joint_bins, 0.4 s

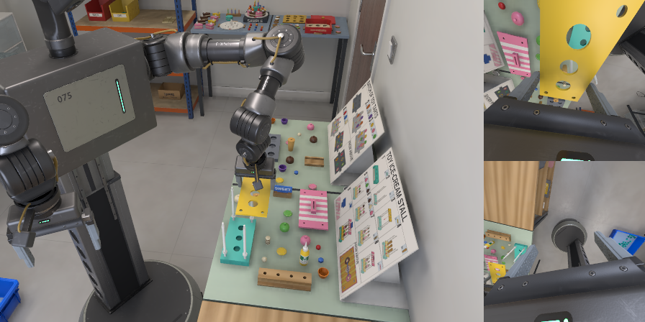R joints 139 36 -126 129 -62 27 -154, 415 -259 435, 0 0 -100, -47 -88 0, 110. L joints 102 31 -127 118 -74 3 116, 410 313 217, -16 25 -95, -83 -55 0, 91. Torso joints 858. Base. Camera 990 -369 1019, -54 57 -62, 74 67 -2

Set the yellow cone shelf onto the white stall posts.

127 127 128 128 128 128 129 255 120 108 129 136 135 123 157 187 129 128 128 128
